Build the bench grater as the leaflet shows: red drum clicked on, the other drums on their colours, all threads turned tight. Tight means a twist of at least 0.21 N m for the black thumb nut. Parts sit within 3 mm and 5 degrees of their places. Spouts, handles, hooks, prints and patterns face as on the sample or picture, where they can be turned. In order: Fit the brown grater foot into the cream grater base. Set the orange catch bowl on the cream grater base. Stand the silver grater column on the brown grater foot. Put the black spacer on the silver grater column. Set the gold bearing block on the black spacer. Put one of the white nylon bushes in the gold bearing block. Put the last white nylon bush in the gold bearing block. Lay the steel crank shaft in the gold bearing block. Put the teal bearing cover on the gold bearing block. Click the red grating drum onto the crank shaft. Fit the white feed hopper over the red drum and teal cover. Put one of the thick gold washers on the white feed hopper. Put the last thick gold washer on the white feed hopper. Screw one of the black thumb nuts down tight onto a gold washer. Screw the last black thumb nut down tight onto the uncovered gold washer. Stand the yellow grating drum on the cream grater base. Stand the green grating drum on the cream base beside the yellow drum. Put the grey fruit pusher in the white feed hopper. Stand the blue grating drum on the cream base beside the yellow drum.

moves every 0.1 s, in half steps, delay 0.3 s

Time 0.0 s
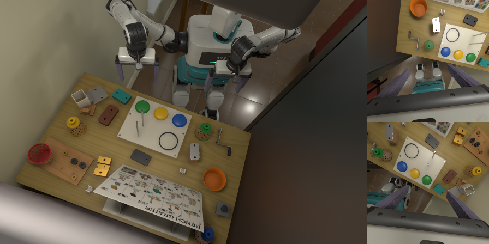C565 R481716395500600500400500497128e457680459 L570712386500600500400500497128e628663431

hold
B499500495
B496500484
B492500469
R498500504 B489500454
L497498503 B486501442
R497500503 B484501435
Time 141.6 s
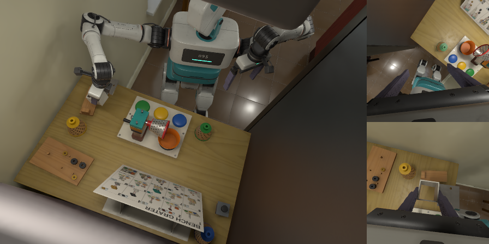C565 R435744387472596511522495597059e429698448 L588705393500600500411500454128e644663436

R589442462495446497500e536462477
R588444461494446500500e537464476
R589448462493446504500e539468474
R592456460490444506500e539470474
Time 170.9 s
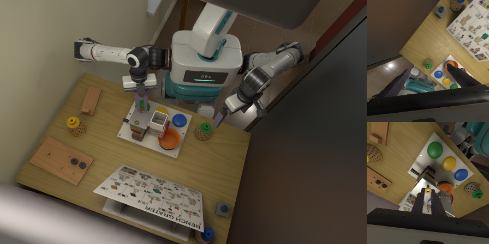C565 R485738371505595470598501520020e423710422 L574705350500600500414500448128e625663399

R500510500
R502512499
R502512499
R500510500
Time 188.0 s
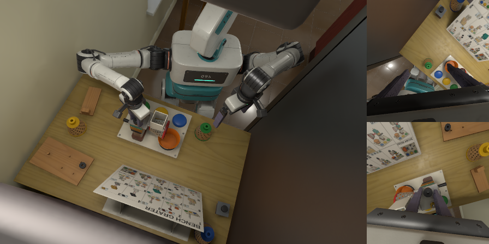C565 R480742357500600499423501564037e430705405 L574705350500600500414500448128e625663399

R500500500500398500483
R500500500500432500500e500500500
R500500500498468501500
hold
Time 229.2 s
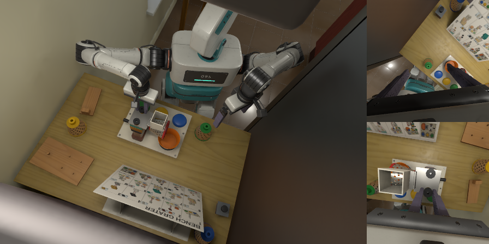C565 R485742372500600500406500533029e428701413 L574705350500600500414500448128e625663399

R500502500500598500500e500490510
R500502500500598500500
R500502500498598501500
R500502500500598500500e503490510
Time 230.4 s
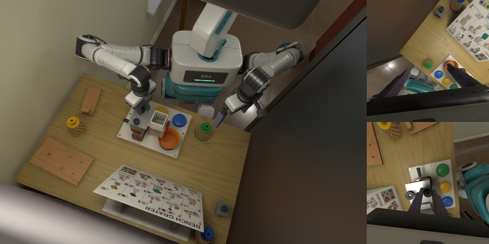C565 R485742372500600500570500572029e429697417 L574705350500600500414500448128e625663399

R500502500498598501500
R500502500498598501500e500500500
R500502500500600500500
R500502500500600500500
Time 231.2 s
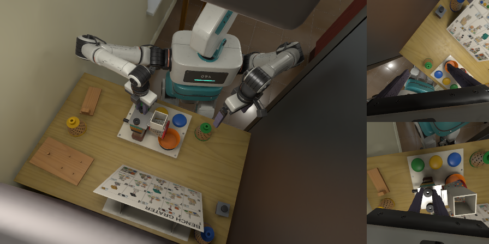C565 R485742372500600499576500435029e429697417 L574705350500600500414500448128e625663399

R500502500500592500500
R500502500500556500500
R500502500500520500500
hold
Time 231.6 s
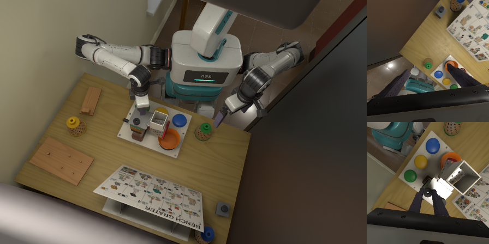C565 R485742372500600500511500401029e429697416 L574705350500600500414500448128e625663399

hold
R500502500500502500510
R500502500500496500509
R500502500500456500500
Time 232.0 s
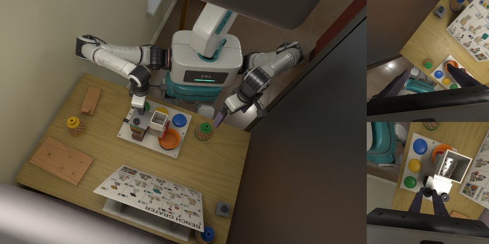C565 R485742372500600500485500401029e429697416 L574705350500600500414500448128e625663399

R500502500500412500500
R500500500500394500500e498508494
R499500498500392500500
R500498500500392500500
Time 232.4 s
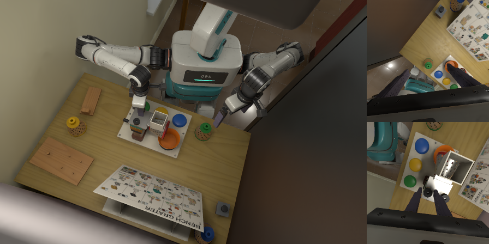C565 R485742372500600500498500400038e429698416 L574705350500600500414500448128e625663399

R500500500500392500500e498508494
R500500500500392500500
R500500500500392500500
R500500500500392500500
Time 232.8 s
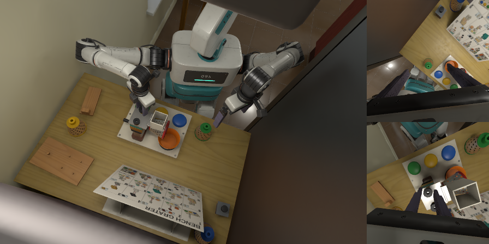C565 R485742372500600500571500430038e428700414 L574705350500600500414500448128e625663399

R500500500500392500500e499506496
R500500500500392500500
R500500500500392500500
R500502500500392500500
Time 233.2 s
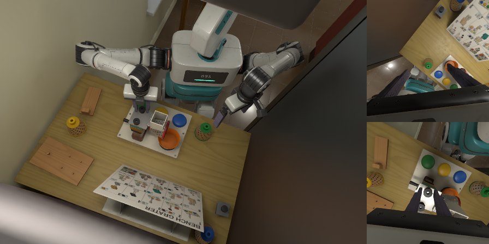C565 R485742372500600499600500505038e428703412 L574705350500600500414500448128e625663399

R500500500500392500500e500504497
R500500500501392502500
R500500500501392502500
R500500500500392500500
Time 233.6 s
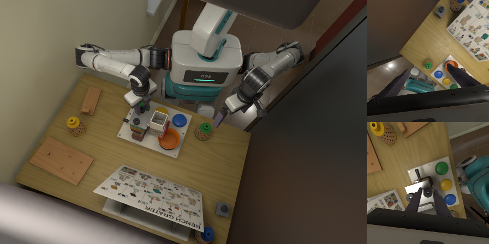C565 R485743372500600499564501577038e428705411 L574705350500600500414500448128e625663399

R500500500500392500500e499506496
R500500500500392500500
R500500500500392500500
R500500500501392502500e501506494
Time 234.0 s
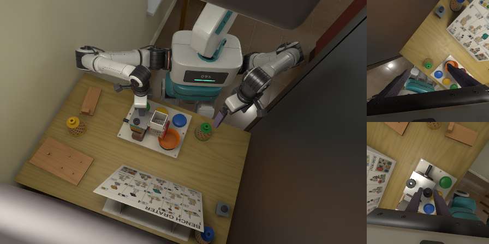C565 R485742372499600499487501599038e428706409 L574705350500600500414500448128e625663399

R500500500501392502500
R500500500501392502500
R500500500500392500500e501506494
R500500500500392500500
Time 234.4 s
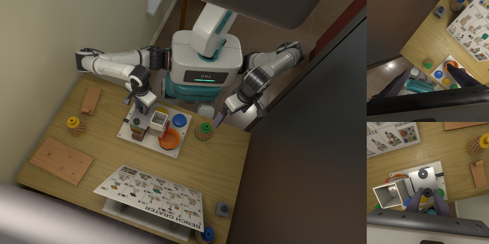C565 R485742372500600499418500558038e428708408 L574705350500600500414500448128e625663399

R500500500500400500483e500502497
R500500500501432502500
R500500500501468502500
R500502500500490500500
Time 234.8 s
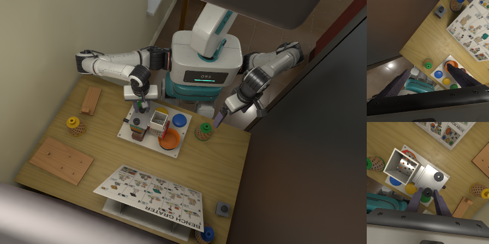C565 R485742372500600499402500479038e428709407 L574705350500600500414500448128e625663399

hold
hold
hold
hold
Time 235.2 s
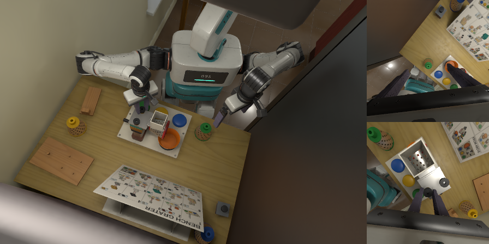C565 R485742372499600500414499449030e428710406 L574705350500600500414500448128e625663399

R499500498500546500500
R499500498500590500500e499492508
R499500498499606498500
R499500498499608498500
R499500498500608500500e499490508
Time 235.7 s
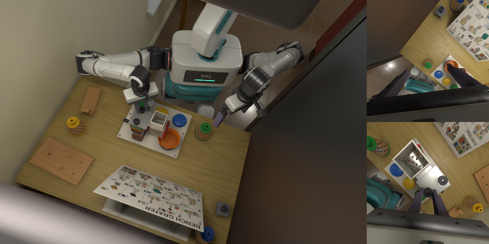C565 R485742372499600500405499470029e428709406 L574705350500600500414500448128e625663399

R499500498500608500500
R499500498497608500500
R499500498498602501500
R499500498500576500500e499492508
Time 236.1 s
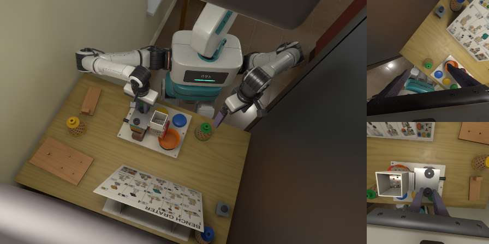C565 R485742372499600500413499549029e428707408 L574705350500600500414500448128e625663399

R499500498497550500500
R497500500498538501500
R497500500500536500500
R499500498498536501500
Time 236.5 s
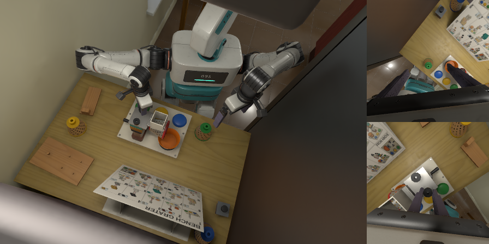C565 R485742372500600500461500592029e428706409 L574705350500600500414500448128e625663399

R499500498498540501500
R497500500498564501500
R497500500498592501500e498492511
R497500500498604501500
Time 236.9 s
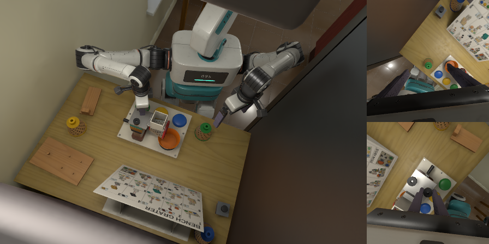C565 R485742372499600500488500599029e428705409 L574705350500600500414500448128e625663399

R497500500498608501500
R497500500498608501500e500490510
R497500500498606501500
R497500500498606501500
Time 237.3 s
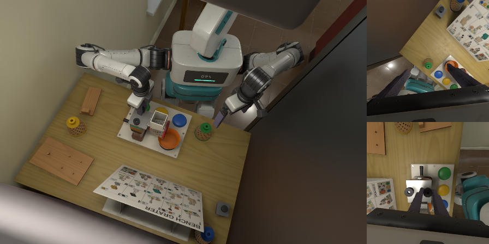C565 R485743372500600500554500584029e428704411 L574705350500600500414500448128e625663399

R497500500498608501500e502488509
R497500500498608501500
R497500500498606501500
R499500498500606503500e503488508
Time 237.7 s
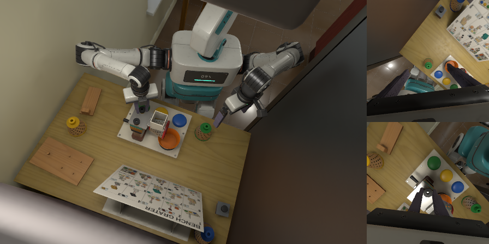C565 R485743372500600500598500518029e428703412 L574705350500600500414500448128e625663399

R499500498500608503500
R499500498498608501500
R499500498500606500510e503486510
R499500498501606502508
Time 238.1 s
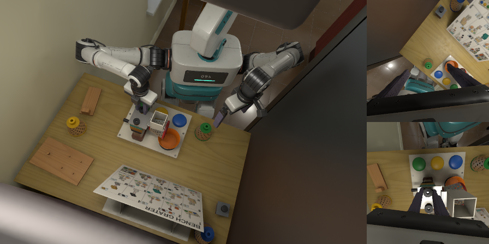C565 R485743372500600500580500441029e428700414 L574705350500600500414500448128e625663399

R499500498500594503500
R500500500500520500500
R500500500500440500500e499504498
R500500500500404500500
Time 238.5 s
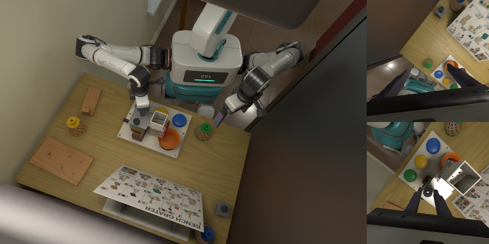C565 R485743371500600500513500401039e429698416 L574705350500600500414500448128e625663399

R500500500500398500500
R500502500500400500500
R498502501501400502500e498506494
R500500500501400502500
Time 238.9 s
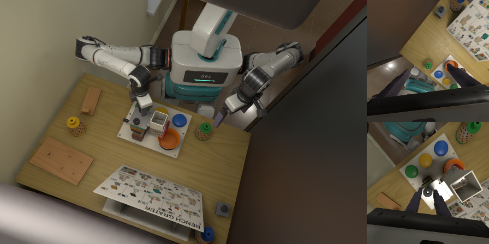C565 R485743371500600499552500415037e429699416 L574705350500600500414500448128e625663399

R500498500500404500500
R500500500500428500500
R500500500500452500500
R500500500500464500500
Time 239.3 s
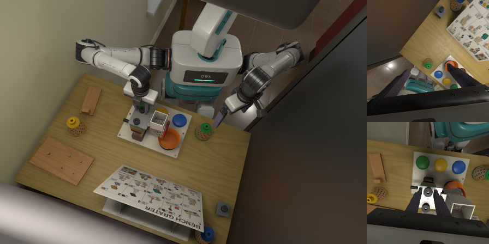C565 R485743371499600500597501474037e429700414 L574705350500600500414500448128e625663399

R500500500500468500500e500498503
R500500500500468500500
R500500500500462500500
R500500500500438500500
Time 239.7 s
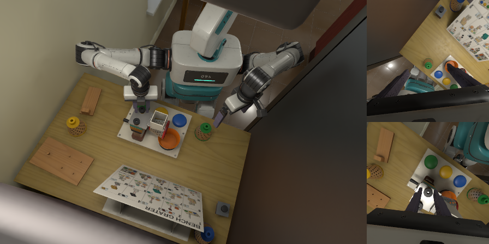C565 R485743371499600499599501512037e428702412 L574705350500600500414500448128e625663399

R500500500500414500500
R500500500500402500500e499506496
R500500500500400500500
R500500500501400502500
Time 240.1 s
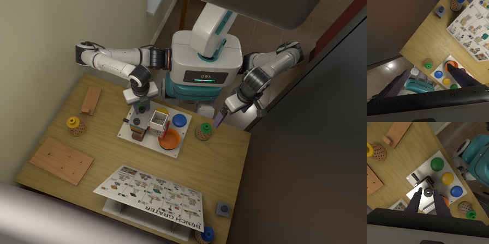C565 R485743371499600499587501550037e428703412 L574705350500600500414500448128e625663399

R500500500501398502500
R500500500502398499500e500504497
R500500500502400499500
R500500500500400500500
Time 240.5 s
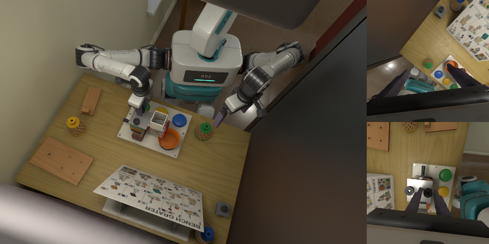C565 R485743371499600499528501596037e428704411 L574705350500600500414500448128e625663399

R500500500500400500500
R500500500500400500500e499506496
R500500500500398500500
R500500500501398502500
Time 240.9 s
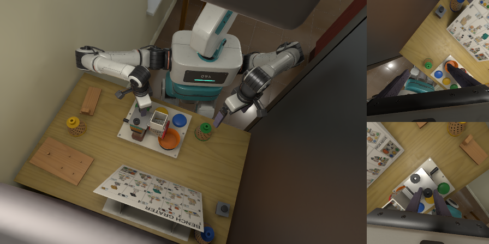C565 R485743371500600499453500588037e428706409 L574705350500600500414500448128e625663399

R500500500501400502500e501504494
R500500500500400500500
R500500500500400500500
R500500500500400500500
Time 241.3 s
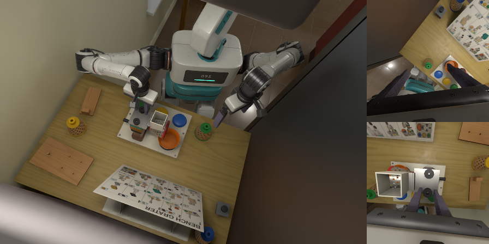C565 R485743371499600500405499530037e428708408 L574705350500600500414500448128e625663399

R500500500500404500483e502502496
R500500500500436500500
R500500500500470500500
hold
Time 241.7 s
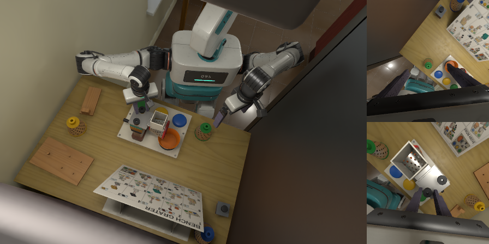C565 R485743371500600500410500456037e428710406 L574705350500600500414500448128e625663399

hold
hold
hold
hold
